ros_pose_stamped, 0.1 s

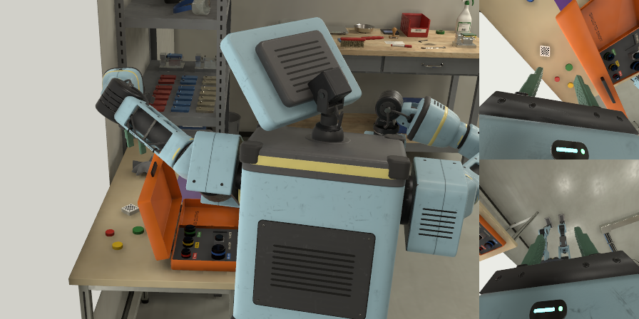R 354 -142 297, 0 0 -100, 1 -100 0, 58. L 445 614 263, 6 -6 -100, -61 -80 1, 61. Base. Camera -1269 -52 1052, 89 17 -41, 20 -98 3
right_pose: {position: {x: 0.3545, y: -0.1419, z: 0.2975}, orientation: {x: 1.000, y: 0.004, z: 0.000, w: 0.000}}
right_gripper: {position: 0.0581}
left_pose: {position: {x: 0.4455, y: 0.6141, z: 0.2632}, orientation: {x: 0.947, y: -0.319, z: 0.039, w: 0.016}}
left_gripper: {position: 0.0611}
base: {forward: 0.0000, left: 0.0000, turn_left: 0.000}

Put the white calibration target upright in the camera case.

right_pose: {position: {x: 0.3546, y: -0.1420, z: 0.2974}, orientation: {x: 1.000, y: 0.004, z: -0.001, w: 0.000}}
left_pose: {position: {x: 0.4641, y: 0.6403, z: 0.2330}, orientation: {x: 0.954, y: -0.292, z: 0.062, w: 0.017}}
base: {forward: 0.0001, left: 0.0000, turn_left: 0.000}
